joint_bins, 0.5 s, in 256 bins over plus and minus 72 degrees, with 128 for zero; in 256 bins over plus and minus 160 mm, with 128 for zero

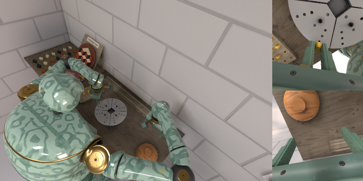R joints 130 71 -110 124 138 -111 95, 409 -321 192, 0 0 -100, 13 99 0, 99. L joints 98 27 -79 126 136 -124 -97, 368 74 163, 0 1 -100, -86 -51 -1, 15. Torso joints 257. Base. Camera -29 -420 992, 58 33 -75, 59 -80 10

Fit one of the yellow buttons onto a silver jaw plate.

128 128 128 128 128 128 128 230 124 124 126 127 122 129 129 0 128 128 128 128
